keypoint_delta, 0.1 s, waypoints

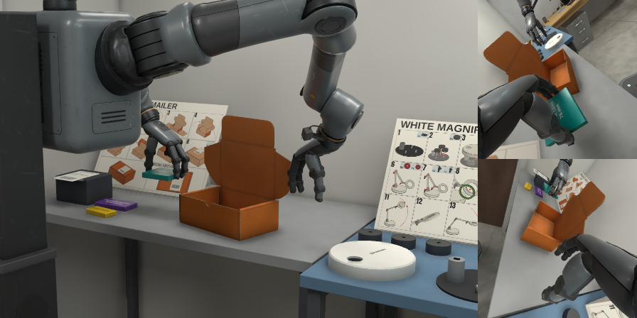R 158 362 1509, 1 100 1, -46 -1 89, 73, tips 17 2 123, 28 91 125, 6 92 125, -13 40 67. L -197 377 1784, 0 100 0, -88 0 48, 80, tips 17 3 124, 28 -94 125, 6 -94 125, -13 -42 57. Base. Camera 494, 0 19 98, 100 -1 0

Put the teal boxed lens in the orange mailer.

R499500500501500505503500496t500500500i500500500m500500500r500500500 L558502441513500488491499509t500490501i500505501m500505500r500500500 B500500500
